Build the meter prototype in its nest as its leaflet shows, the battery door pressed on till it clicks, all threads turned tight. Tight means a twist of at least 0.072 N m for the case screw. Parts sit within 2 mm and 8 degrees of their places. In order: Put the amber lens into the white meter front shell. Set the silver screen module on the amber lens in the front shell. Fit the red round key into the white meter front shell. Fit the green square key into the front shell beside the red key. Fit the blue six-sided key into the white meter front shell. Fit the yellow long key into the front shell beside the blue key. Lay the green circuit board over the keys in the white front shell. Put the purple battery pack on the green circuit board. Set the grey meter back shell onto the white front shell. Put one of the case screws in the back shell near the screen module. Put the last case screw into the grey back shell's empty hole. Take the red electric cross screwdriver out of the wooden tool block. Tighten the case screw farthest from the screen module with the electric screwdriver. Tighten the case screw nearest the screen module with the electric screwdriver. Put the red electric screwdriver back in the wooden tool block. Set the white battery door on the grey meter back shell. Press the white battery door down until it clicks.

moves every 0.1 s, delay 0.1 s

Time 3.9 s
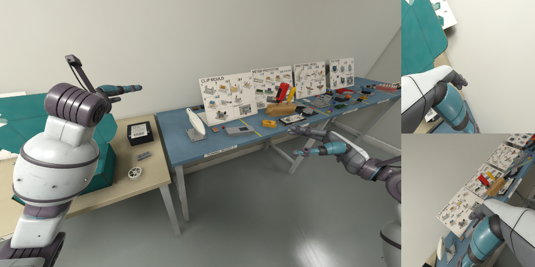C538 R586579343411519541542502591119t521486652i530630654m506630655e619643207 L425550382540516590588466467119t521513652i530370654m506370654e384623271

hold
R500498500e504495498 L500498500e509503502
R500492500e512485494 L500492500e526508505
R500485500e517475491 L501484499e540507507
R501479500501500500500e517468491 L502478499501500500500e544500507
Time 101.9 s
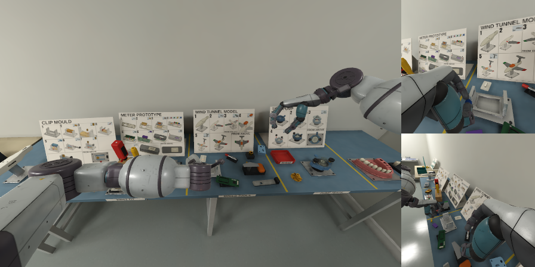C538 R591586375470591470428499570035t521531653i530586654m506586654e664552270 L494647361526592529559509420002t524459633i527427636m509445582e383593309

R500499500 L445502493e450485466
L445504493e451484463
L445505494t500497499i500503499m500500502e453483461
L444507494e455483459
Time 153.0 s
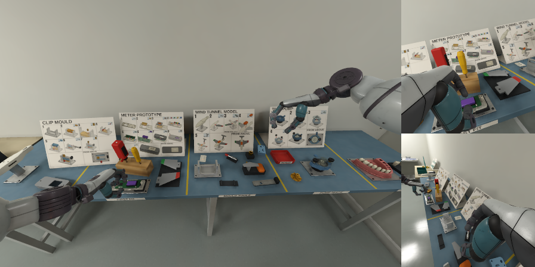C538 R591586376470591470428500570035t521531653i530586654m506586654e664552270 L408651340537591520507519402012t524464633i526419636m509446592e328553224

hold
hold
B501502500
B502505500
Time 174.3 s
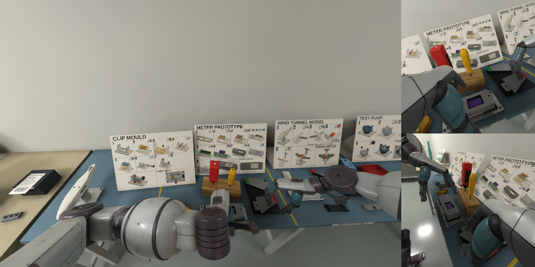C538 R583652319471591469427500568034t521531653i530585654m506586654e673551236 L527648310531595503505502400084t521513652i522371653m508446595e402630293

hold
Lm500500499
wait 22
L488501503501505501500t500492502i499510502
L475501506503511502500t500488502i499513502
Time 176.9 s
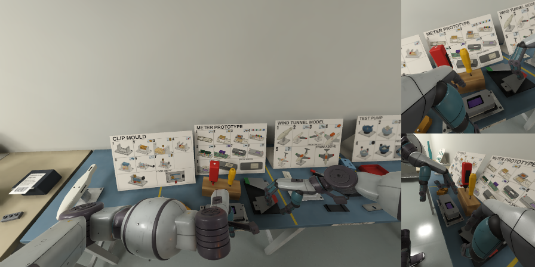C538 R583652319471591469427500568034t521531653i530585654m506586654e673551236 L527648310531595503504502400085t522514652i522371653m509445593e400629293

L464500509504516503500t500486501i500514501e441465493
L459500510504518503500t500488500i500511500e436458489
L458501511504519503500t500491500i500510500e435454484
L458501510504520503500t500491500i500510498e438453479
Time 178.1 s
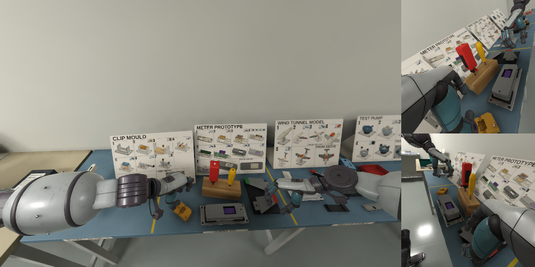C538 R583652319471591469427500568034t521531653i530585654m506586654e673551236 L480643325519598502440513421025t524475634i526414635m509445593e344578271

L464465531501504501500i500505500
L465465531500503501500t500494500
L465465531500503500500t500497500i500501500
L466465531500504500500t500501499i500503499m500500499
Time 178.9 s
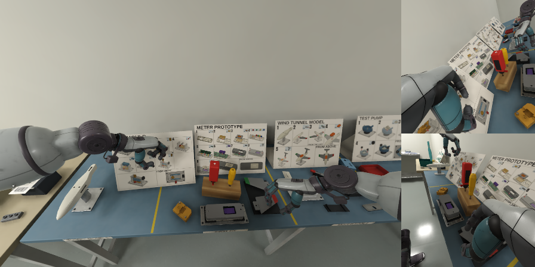C538 R583652319471591469427500568034t521531653i530585654m506586654e673551236 L449613352517599503430514430009t524464633i526423635m509446593e334553259

L466467530500504501500t500498499i500503499m500500499
L466466531501504501500t500500501i500500499m500499500
L465468531501503501500t500499500i500501500
L464470532500503501500i500499500
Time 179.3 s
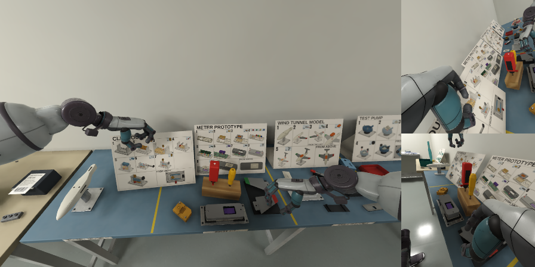C538 R583651319471591469427500568034t521531653i530585654m506586654e673551236 L434599364516599503426514434007t524462633i526424635m509446593e335550259

L462475534500504501500
L461481537501505501500i500499500m500501500e506495516
L460490538501505502500
L460496539502505502500
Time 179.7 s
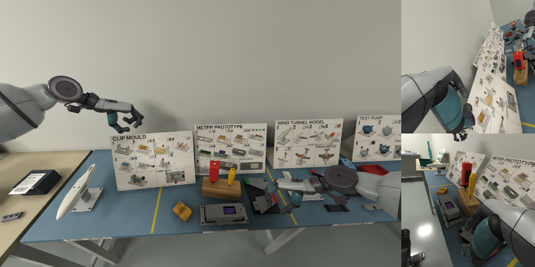C538 R583652319471591469427500568034t521531653i530585654m506586654e673551236 L418589379516599503422514439006t524461633i526423635m509446593e337549266

L460506539501505502500
L460511539501505501500
L461516539502505502500
L463521538502505502500e516506529
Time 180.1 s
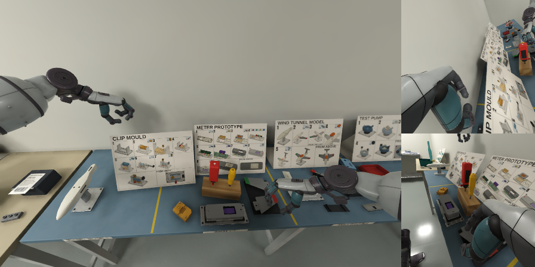C538 R583651319471591469427500568034t521531653i530585654m506586654e673551236 L402592395515599503417514445006t524461633i526423635m509446593e342552276

L468527534501505502500
L472533531501505502500
L479540524502504502500
L486546518501503502500
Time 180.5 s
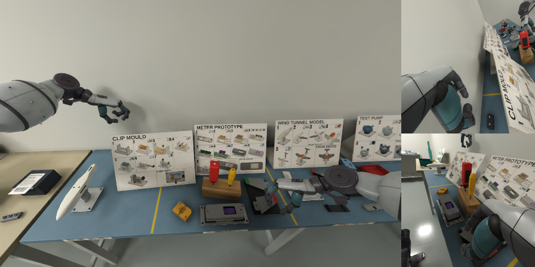C538 R583651319471591469427500568034t521531653i530585654m506586654e673551235 L389603408514599504413514452006t524461633i526423635m509446593e349557288

L492548511501502502500e512516513
L498549507501502502500e510516510
L501548504e508517506
L503550502500501501500e509521507
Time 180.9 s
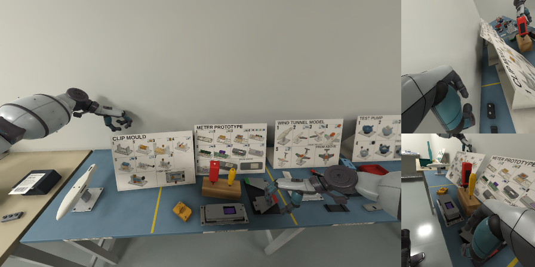C538 R583651319471591469427500568034t521531653i530585654m506586654e673551236 L386622413512599505411513455006t524461633i526423635m509446593e354565293

L502547503501501501500e509520506
L503547503501502501500e511520507
L506545502e511520508
L509540503e511518507
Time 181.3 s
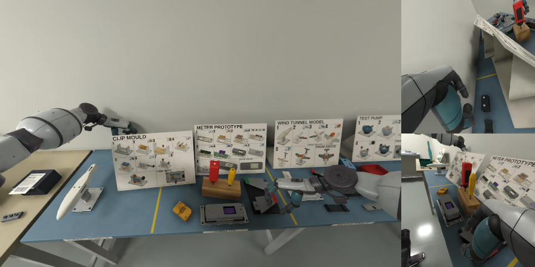C538 R583652319471591469427500568034t521531653i530585654m506586654e673551236 L387642414512599505410512457006t524461633i526423635m509446593e359573296

L513534503501501500500e511516507
L514529503
L516524503
L514519503
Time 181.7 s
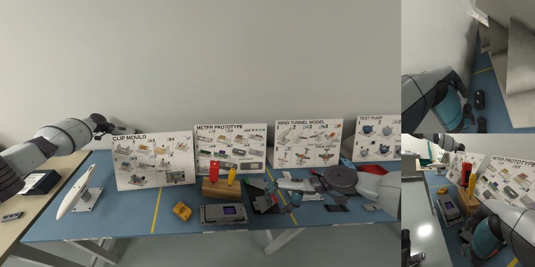C538 R583652319471591469427500568034t521531653i530585654m506586654e673551236 L393656416512599505410513458006t524461633i526423635m509446593e363579299

L509511502
L503505501
L500499500
L500500499
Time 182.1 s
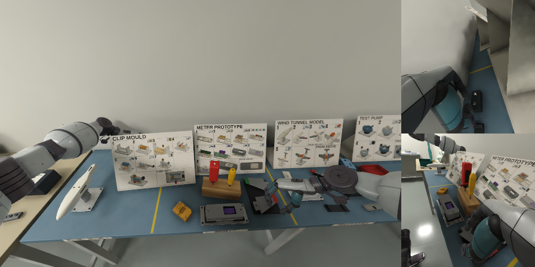C538 R583652319471591469427500568034t521531653i530585654m506586654e673551236 L396660416512599505410513458006t524461633i526423635m509446593e365581299

L501502499
L506510500
L512518500499500501500
L510521500
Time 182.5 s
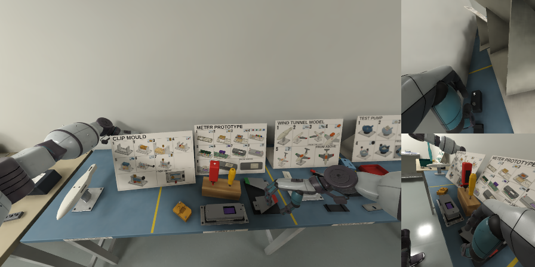C538 R583652319471591469427500568034t521531653i530585654m506586654e673551236 L397662417512599505410513458006t524461633i526423635m509446593e366583300

L505517500500501500500
L500510500
hold
hold
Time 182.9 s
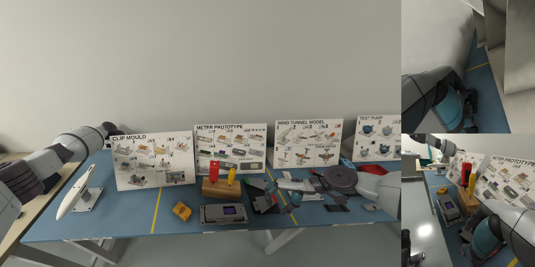C538 R583652319471591469427500568034t521531653i530585654m506586654e673551236 L399668416511599505410512459006t524461633i526423635m509446593e368585301

Lt500498500i500501500
Lt500495500i500505500
hold
Lt500496500i501505500
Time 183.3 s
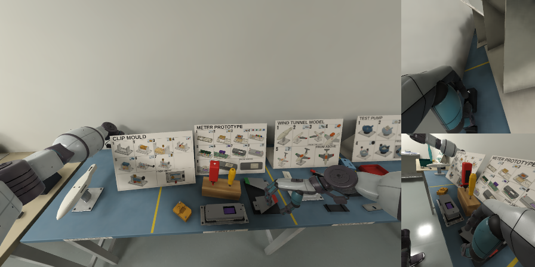C538 R583652319471591469427500568034t521531653i530585654m506586654e673551236 L399668416511599505410512459002t524458633i527426635m509446593e368585301

Lt500497500i501505500
Li501505500
Lt500497500i500505500
Lt500496500i500504500
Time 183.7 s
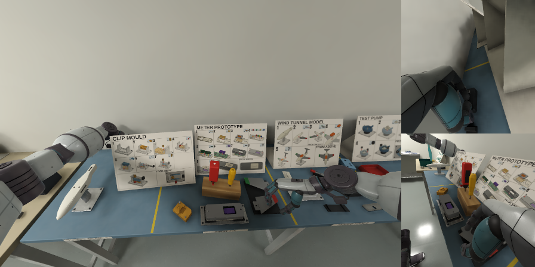C538 R583652319471591469427500568034t521531653i530585654m506586654e673551236 L399668416511599505410512459000t524455633i528431635m509446593e368585301

Lt500499499i500501499m500500499
Lt500498498i500502498m500500496
hold
Lt501496498i501504498m500500496
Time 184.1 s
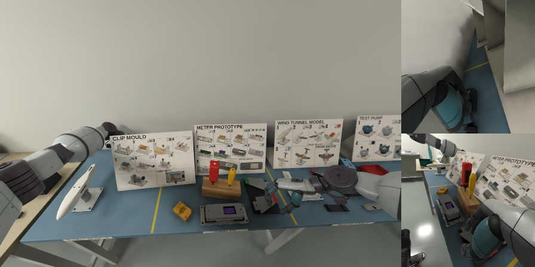C538 R583652319471591469427500568034t521531653i530585654m506586654e673551236 L399668416511599505410512459000t524455633i527432636m509446591e368585301

Lt501496499m500500496
hold
Lm500500496
L500499500
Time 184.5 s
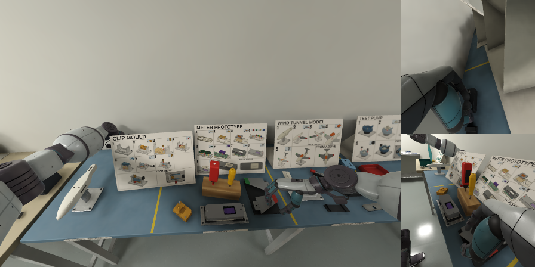C538 R583652319471591469427500568034t521531653i530585654m506586654e673551236 L399668416511599505410512459000t524454633i528432636m509446586e368585301

L500495500
L499489500e495491499
L495482500
L490477499
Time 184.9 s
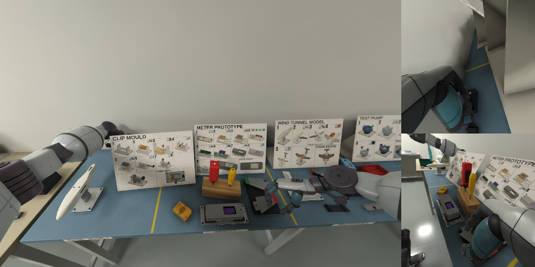C538 R583652319471591469427500568034t521531653i530585654m506586654e673551236 L399666416511599505410512459000t524454634i528432636m509446584e367584300

L485474497
L482471496
R500500500 L480465497
L483460497e487479493
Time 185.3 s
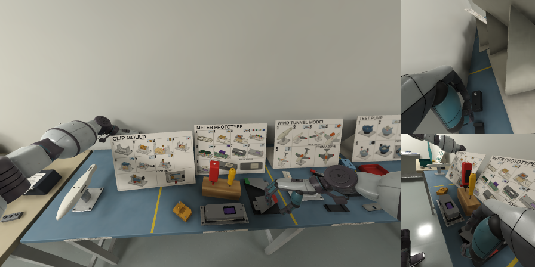C538 R583652319471591469427500568034t521531653i530585654m506586654e673551236 L392654415511599505410512459000t524454634i528432636m509446584e361577297

L487454497e486476493
L491447497e487475493
L494444497e488476493
L496442497e490475493
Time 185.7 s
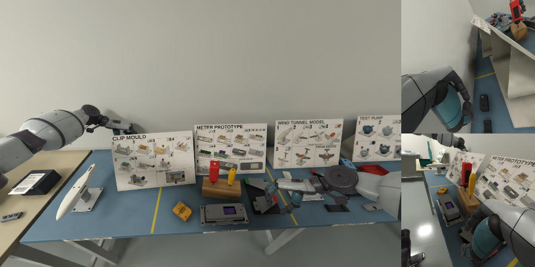C538 R583651319471591469427500568034t521531653i530585654m506586654e673551235 L388637414511599505410512459000t524454634i528432636m509446584e357570295

L498443495e490476493
L501442493e490476492
L507446487e488478487
L515449481e486480483
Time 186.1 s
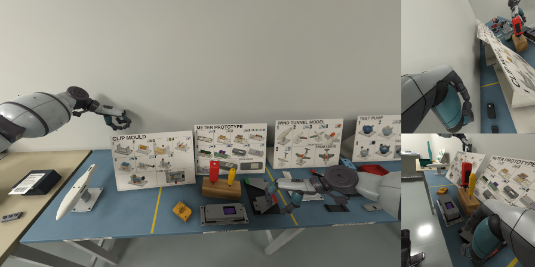C538 R583652319471591469427500568034t521531653i530585654m506586654e673551235 L387611411511599505410512459000t524454634i528432636m509446584e351557290

L523456473
L530465467
L535474464
L538479462
